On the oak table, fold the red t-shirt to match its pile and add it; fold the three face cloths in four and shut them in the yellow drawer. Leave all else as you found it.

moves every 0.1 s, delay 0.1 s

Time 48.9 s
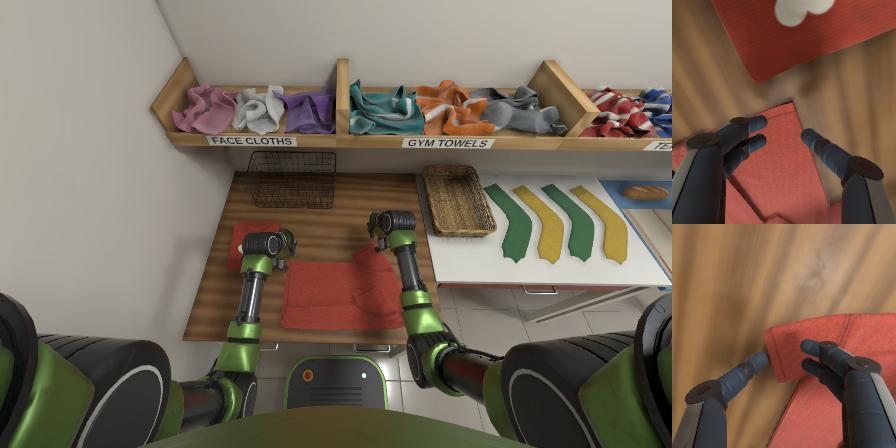C558 R537707363500600500540500408036t500473646i512526647m488526647e552654261 L457708346500600499545501589037t500527645i512474647m488474647e443656243 E500557

hold
hold
hold
hold
L501499499
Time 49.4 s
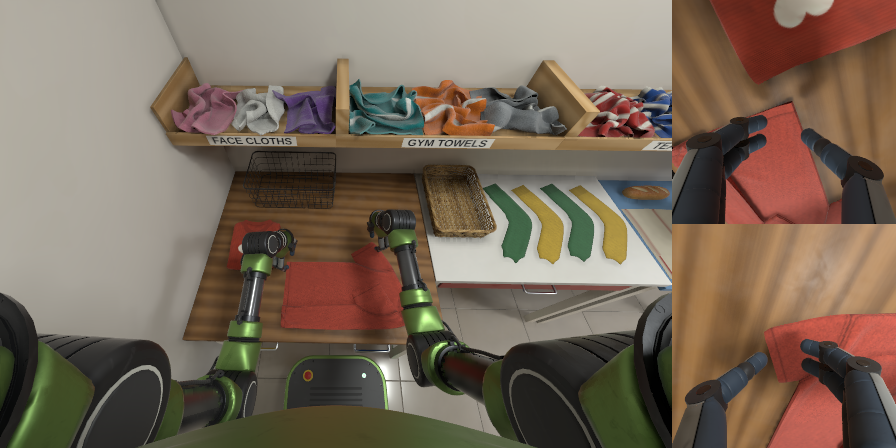C557 R537708365500600500541500409036t500473646i512526647m488526647e553655262 L457708346500600500545500590037t500527645i512474647m488474647e445657244 E500557

hold
hold
L500499498
hold
hold
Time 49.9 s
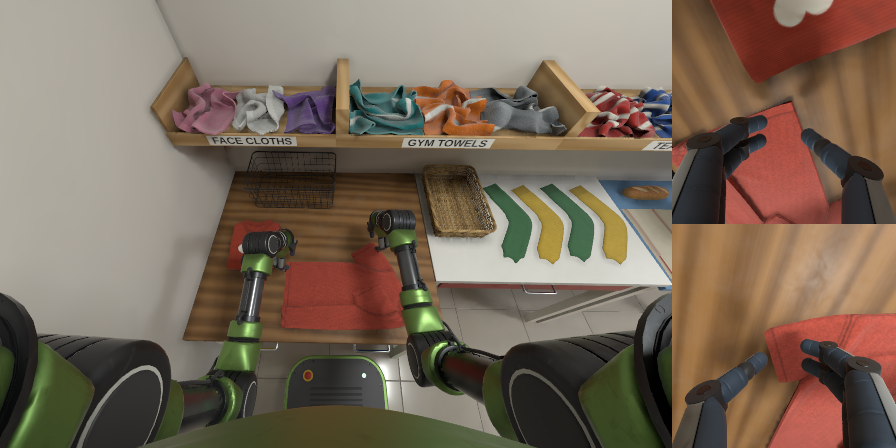C558 R537707364500600500540500409036t500473646i512526647m488526647e552654261 L457707346500600500545500589037t500527645i512474647m488474647e443656244 E500557

hold
R499503499500501500500t500498500i500502500m500502500 L501503499500499500500t500498500i500502500m500502500
R498507499500502500500 L501507499500498500500t500493498i500505499m500506499
R497512499500503500500 L502513499500496500500t500497499i500502499m500502499
R497516499500505500500 L503517499501494500500t500492498i500506499m500506499
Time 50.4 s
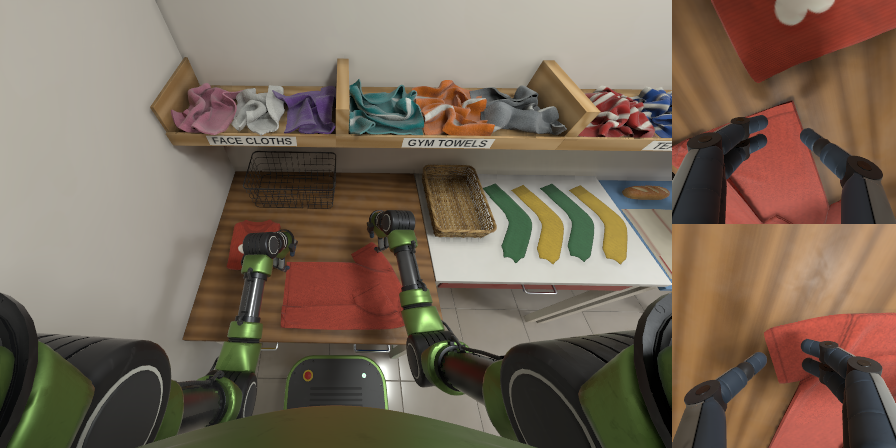C558 R537708364500600500540500408039t500472646i512527647m488527647e552654261 L457708346500600500544500590033t500525645i512475646m488475647e443656244 E500557

R497521498500506500500 L503521499501493500500t500502501i500499500m500499500
R497523498500506500500 L502522498500493500500i500499501m500499501
R498523498500504500500 L501523498500494500500
R499521499501503500500 L501521499
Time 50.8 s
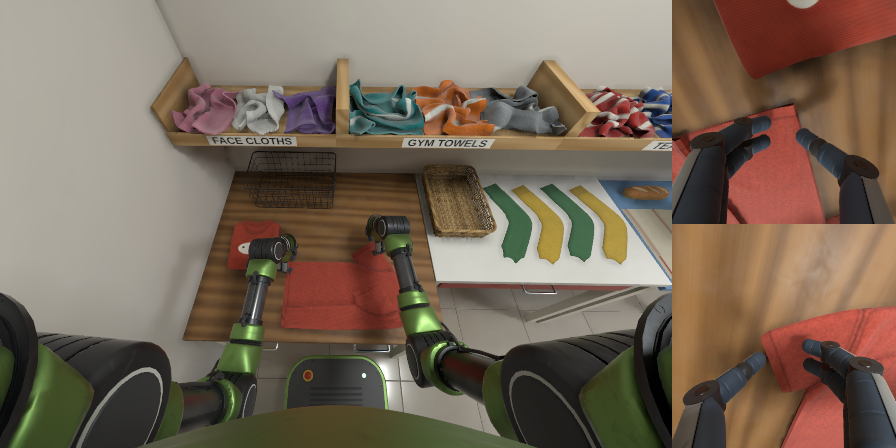C558 R536715364500600500534500406040t500471646i512528647m488528647e551654261 L458715346500600500537500593028t500523645i512477646m488478646e443656243 E500557

R500517499 L500517499
R500512499 L500512499
R500507499 L500507499
hold
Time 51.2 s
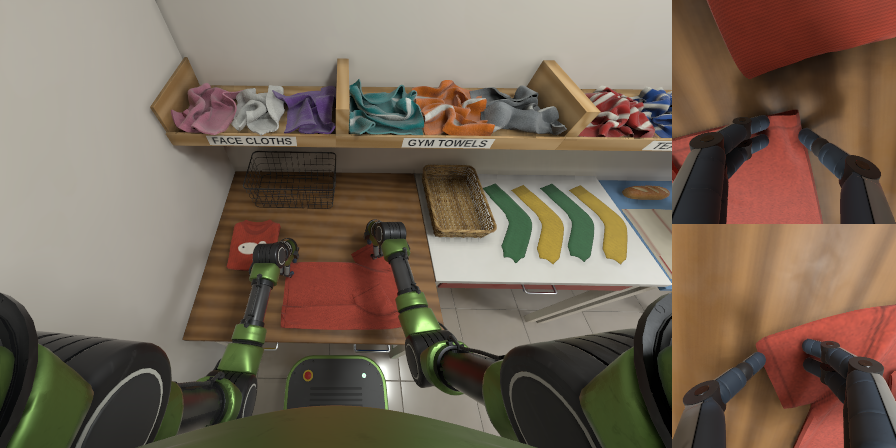C558 R535722363500600500531500405040t500471646i512528646m488528647e551654261 L458722345500600500535500594031t500525645i512476647m488476647e443656243 E500557

hold
Lm500499500
hold
Rt500504500i500496501m500496501 Lt500496500i500504500m500504500
